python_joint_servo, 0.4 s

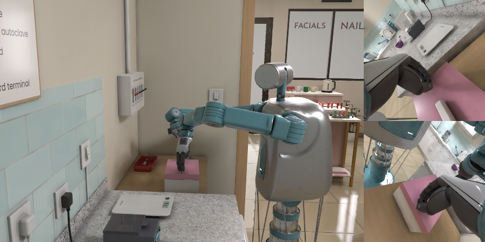R joints 84 23 -72 64 111 -90 -79, 513 -99 992, 0 0 -100, -50 87 0, 18, tips 15 31 124, 21 64 125, 4 65 125. L joints 108 0 -114 72 95 -106 156, 507 87 992, 0 0 -100, -1 -100 0, 18, tips 15 -30 124, 21 -61 125, 4 -64 125. Torso joints 319. Base. Camera 369 1535 1508, 9 -98 -20, -100 -10 1
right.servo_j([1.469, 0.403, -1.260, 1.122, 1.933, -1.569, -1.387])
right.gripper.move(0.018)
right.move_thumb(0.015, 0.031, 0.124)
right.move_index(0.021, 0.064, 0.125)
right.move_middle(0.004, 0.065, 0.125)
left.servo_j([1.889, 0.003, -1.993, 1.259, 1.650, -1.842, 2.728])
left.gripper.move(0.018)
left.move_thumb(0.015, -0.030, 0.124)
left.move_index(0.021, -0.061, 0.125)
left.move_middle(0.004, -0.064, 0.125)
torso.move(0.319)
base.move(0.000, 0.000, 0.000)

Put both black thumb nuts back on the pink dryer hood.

right.servo_j([1.455, 0.402, -1.262, 1.118, 1.924, -1.559, -1.397])
right.gripper.move(0.003)
right.move_thumb(0.015, 0.047, 0.120)
right.move_index(0.020, 0.054, 0.122)
right.move_middle(0.004, 0.059, 0.123)
left.servo_j([1.872, 0.000, -1.999, 1.254, 1.638, -1.831, 2.733])
left.gripper.move(0.003)
left.move_thumb(0.016, -0.040, 0.121)
left.move_index(0.021, -0.055, 0.123)
left.move_middle(0.005, -0.058, 0.123)
